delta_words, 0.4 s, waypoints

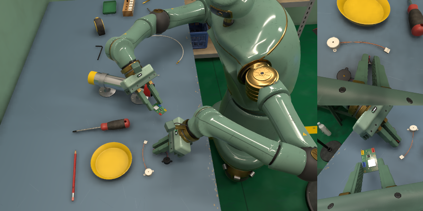R -47 713 590, 51 67 -55, -74 1 -67, 29. L -43 792 466, -74 67 -2, -2 1 100, 10. Camera 809, -4 77 63, 100 5 0

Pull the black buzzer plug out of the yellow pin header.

R right 0 close 29 L near 6 close 10
